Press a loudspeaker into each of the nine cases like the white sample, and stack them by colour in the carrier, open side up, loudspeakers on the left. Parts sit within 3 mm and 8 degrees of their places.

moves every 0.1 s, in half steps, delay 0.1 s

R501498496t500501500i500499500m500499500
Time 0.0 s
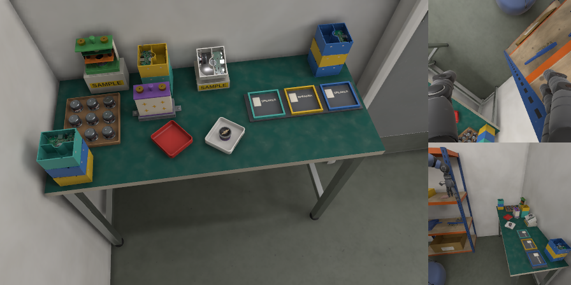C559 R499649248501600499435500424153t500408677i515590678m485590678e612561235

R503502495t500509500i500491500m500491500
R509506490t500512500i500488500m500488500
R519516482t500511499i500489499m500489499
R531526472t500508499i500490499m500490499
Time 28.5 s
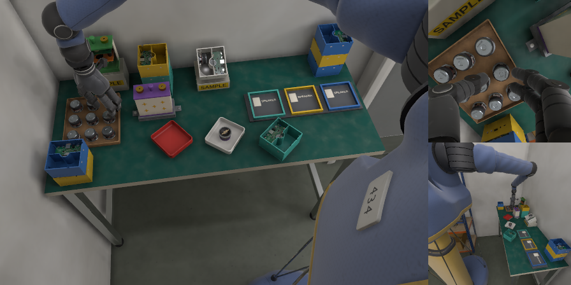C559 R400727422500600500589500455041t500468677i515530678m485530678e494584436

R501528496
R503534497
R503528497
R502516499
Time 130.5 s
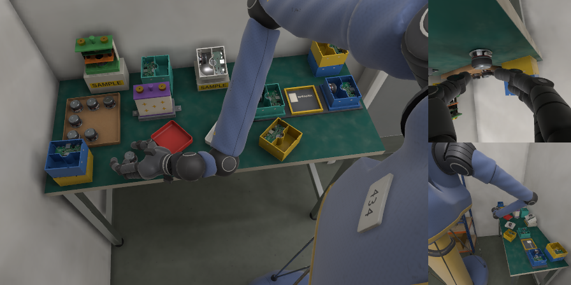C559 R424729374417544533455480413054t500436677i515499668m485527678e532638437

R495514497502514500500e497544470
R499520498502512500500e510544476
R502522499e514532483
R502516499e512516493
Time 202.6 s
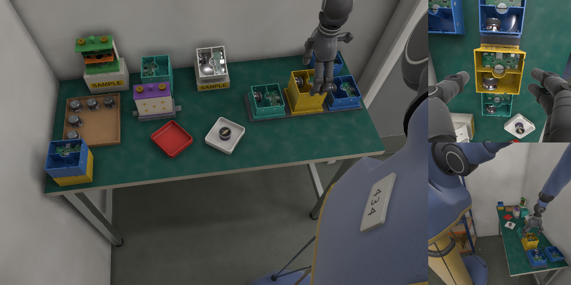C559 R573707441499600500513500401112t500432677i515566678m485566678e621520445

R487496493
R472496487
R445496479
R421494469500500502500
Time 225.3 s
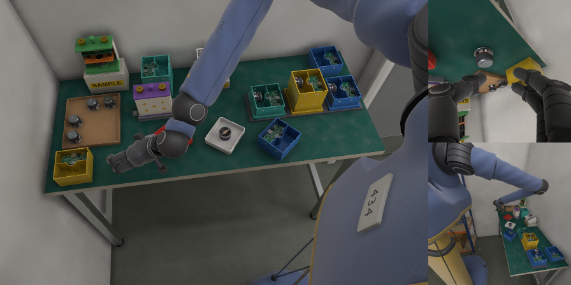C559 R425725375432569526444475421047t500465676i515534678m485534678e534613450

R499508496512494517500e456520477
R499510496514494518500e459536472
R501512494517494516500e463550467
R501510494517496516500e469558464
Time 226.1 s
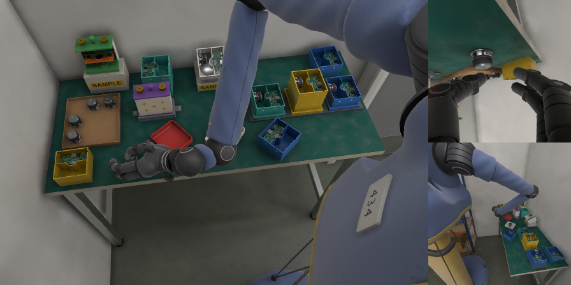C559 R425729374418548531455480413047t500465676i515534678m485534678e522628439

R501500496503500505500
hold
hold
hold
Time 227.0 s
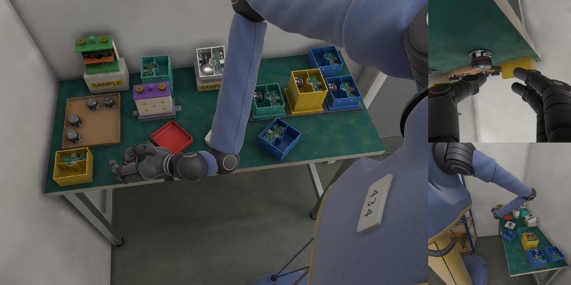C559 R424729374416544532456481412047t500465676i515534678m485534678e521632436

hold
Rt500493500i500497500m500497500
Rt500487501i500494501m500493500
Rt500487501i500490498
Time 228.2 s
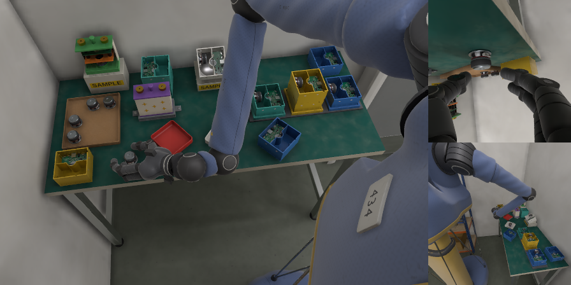C559 R424729374416544532456481412059t500437677i515509672m485527678e521632436

Ri500493498
R500498498i500493498
R500504498i500493498e510504502
R500510498i500495498e520514501
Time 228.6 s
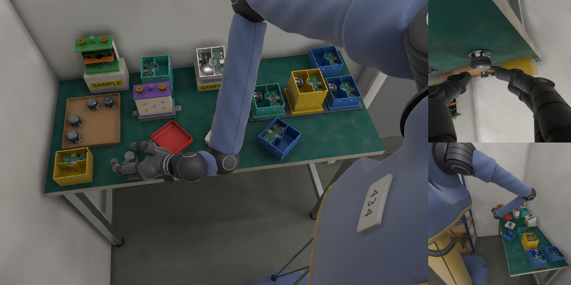C559 R424730374416544532456481412055t500436677i515500669m485527678e521632436

R502518499e531522501
R502524499e535528498
R500520500e533524500
R500514498e525516500
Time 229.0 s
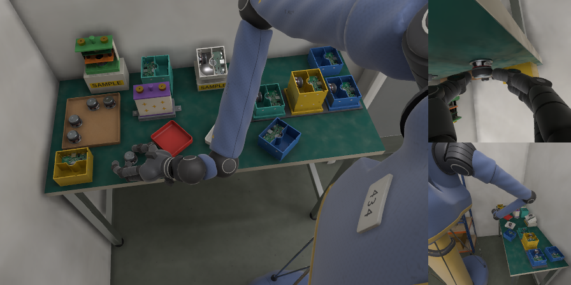C559 R424734374416544532456481412053t500436677i515496667m485527678e526637436

Re514506501
hold
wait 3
Rt500512500
R502498499
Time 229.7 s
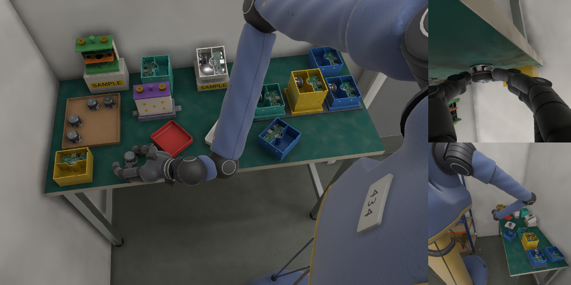C559 R424736374416544532456481412053t500436677i515496667m485527678e529640435

hold
Rt500508499
Rt500511499i500497499
Rt500512499i500496498
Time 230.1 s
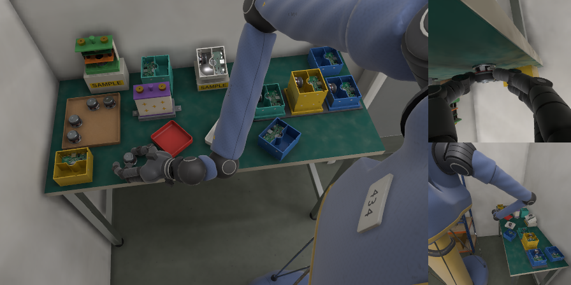C559 R424736374416544532456481412045t500446677i515498668m485527678e529640435

Rt500512499i500493496
Ri500491495
Rt500510500i500491495
hold
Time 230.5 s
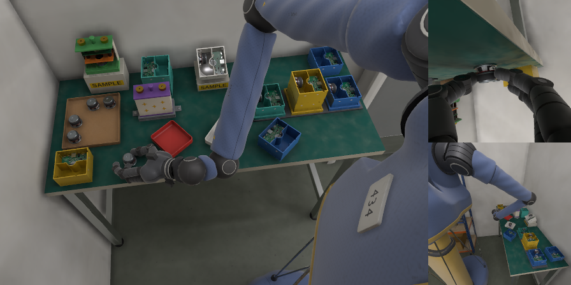C559 R424736374416544532456481412042t500449676i515500669m485527678e529640435

hold
R500488498
R505480497
R516468500497500497500
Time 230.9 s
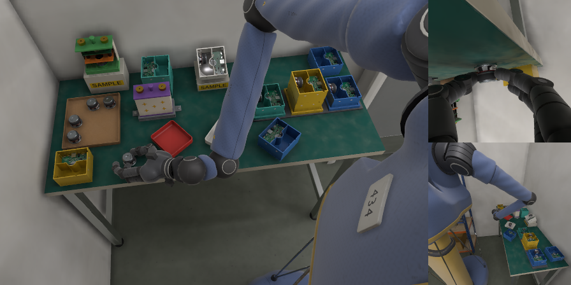C559 R424735374416544532456481412042t500450677i515500670m485527678e529640436

R533462502492498492500
R554456505484498488500e556426558
R572456507479498483500e576404569
R584460510476496480500e598394570
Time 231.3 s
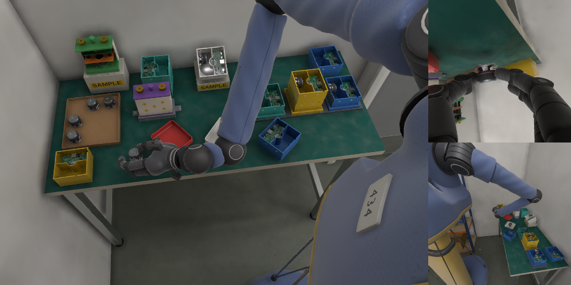C559 R432728375419552528456477414042t500450677i515501670m485527678e536631442

R588464510474496478500e610384567
R592468509473496475500e612384557
R592470509471496475500e610386547
R596474510471496475500e611392536
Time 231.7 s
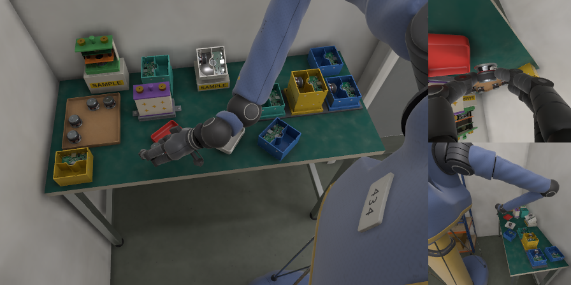C559 R450721378428568516453469418042t500450677i515501670m485527678e555611455

R598474513470498472500
R602476514470498470500
R604478514470498470500
R604480512468498470500
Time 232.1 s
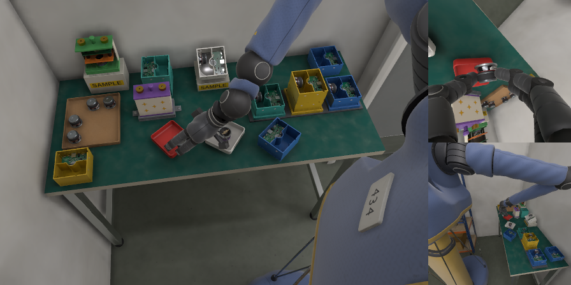C559 R471717381442581500447462424042t500450677i515501670m485527678e577591461

R602482514468498470500
R602484514470498468500
R600486513470498468500
R600490513470498468500
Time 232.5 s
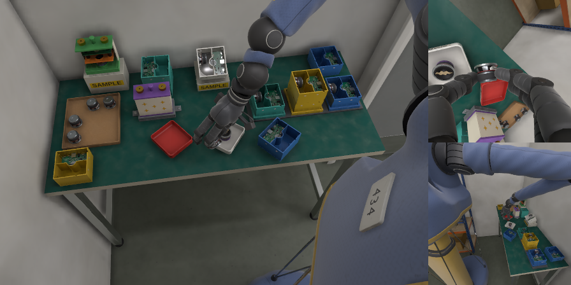C559 R493714384460589481440458432042t500450677i515501670m485527678e598579460

R602492514470498468500
R602494514470498468500
R604496514472498469500
R602500514472498469500e538488488
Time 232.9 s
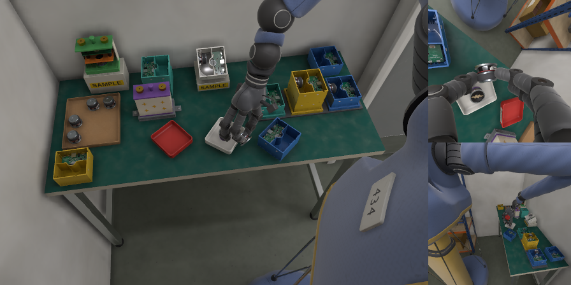C559 R514713387479590462431459440042t500450677i515501670m485527678e612573457

R602502514472498469500e527496492
R594506512474498469500e514500495
R580512511477498474500
R560520506484498480500
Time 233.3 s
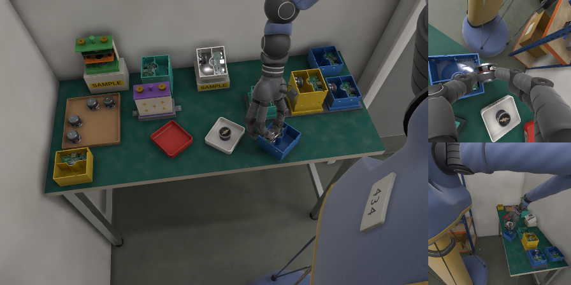C559 R535714389498584446423464447042t500450677i515501670m485527678e619571455

R538522505491498488500
R520520501496498493500
R509514498
R502508499
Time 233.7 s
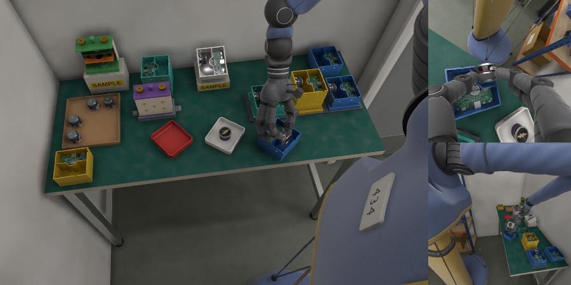C559 R542718390505580440421466449042t500450677i515501670m485527678e616572456

hold
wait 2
R501496496
R503498497500500498500
R505502495500498498500
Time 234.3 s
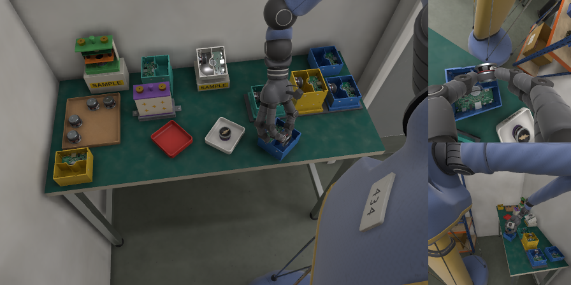C559 R542719390505580440421467448042t500450677i515501670m485527678e615572456

R505504495500496498500
R503510495
R503514495
R506518493
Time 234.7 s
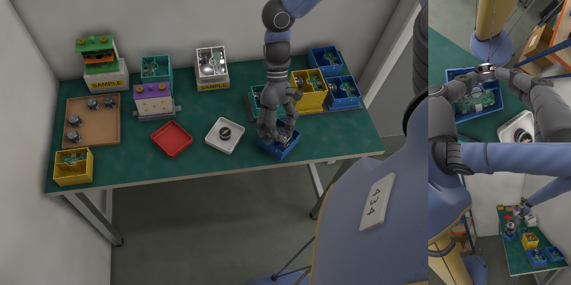C559 R543721390507580441422468447042t500450677i515501670m485527678e613573457

R506516493502500500500
R505516495
R505516497
R503516497
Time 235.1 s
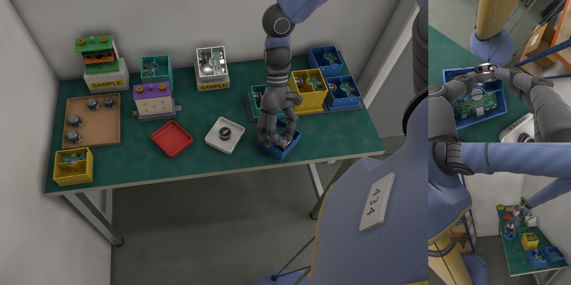C559 R544725389507580441422468447042t500450677i515501670m485527678e611575458

R500514498
R500510498
R500506498
hold
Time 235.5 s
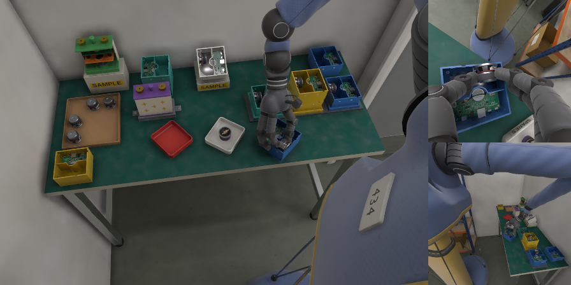C559 R544729389507580441422468447042t500450677i515501670m485527678e608576458

hold
hold
Rt500487499i500499501
Ri500498501
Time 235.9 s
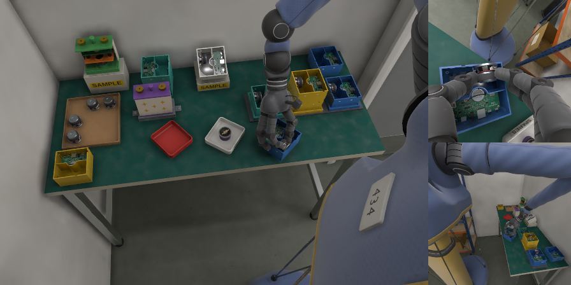C559 R544729389507581441422468447042t500449677i515501670m485527678e608576458

Rt500487499i500497501
R503498497t500492500
Rt500498501i500499500
Rt500502501i500500499
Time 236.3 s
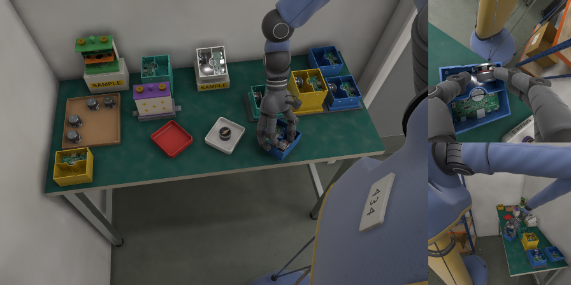C559 R544729389507581441422468447055t500435676i515499671m485527678e608576458

Rt500504501i500502499
Ri500503499
Rt500501500i500503499
R500498498
Ri500499500
hold
R500496498
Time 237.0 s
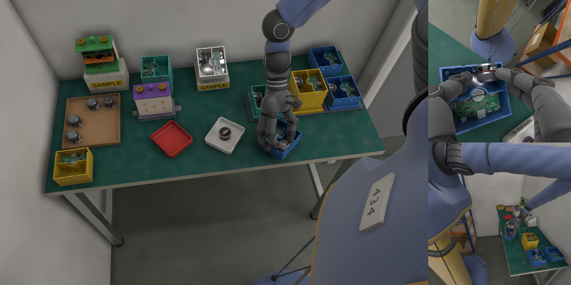C559 R544729389507581441422468447054t500438677i515502670m485527678e608576458

R501486496
R501476496i500499500
R502460499501494504500
R504452499502486509500
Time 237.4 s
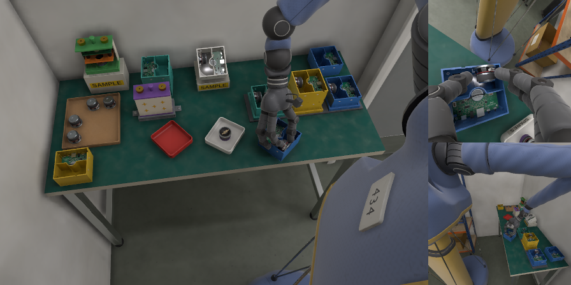C559 R544726389507581441422468446053t500438677i515500670m485527678e610575458

R508452502504472519500
R510462502507458530500
R513478505509440539500
R515490506510428544500
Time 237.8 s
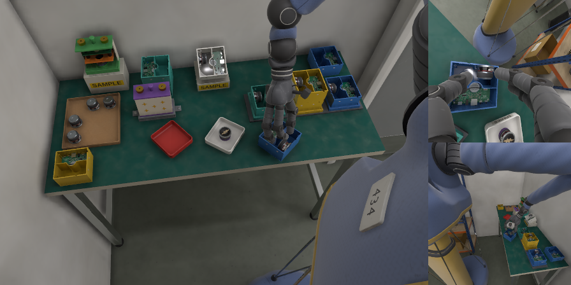C559 R545717390506584446444458429053t500438677i515500670m485527678e617571456

R517496506512422546500e525494491
R517498506512420544500e529496490
R517498506513418542500
R519498507513416540500
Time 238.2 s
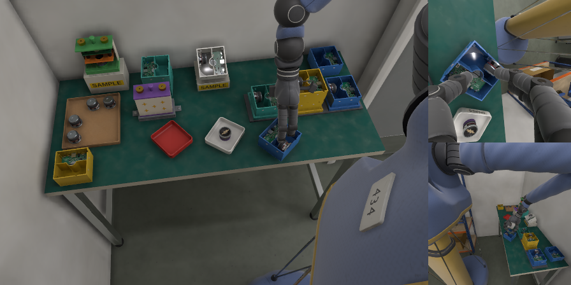C559 R548717392506590456506456410053t500438677i515500670m485527678e622569454

R517496506514416538500
R517496506515416534500
R517496506515414530500e518490494
R517498506516412528500e520494492
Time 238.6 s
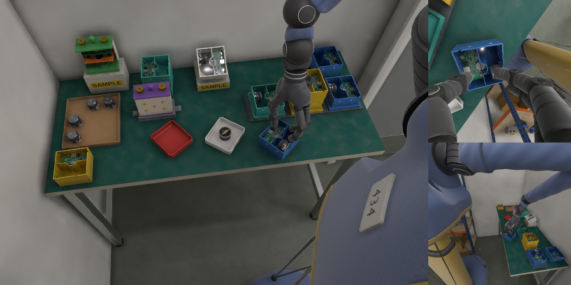C559 R552717395504595468567474431053t500438677i515500670m485527678e626566453

R517498506516412526500e514492493
R519500507515410522500e516494493
R518498504516410520500
R517498506516410518500
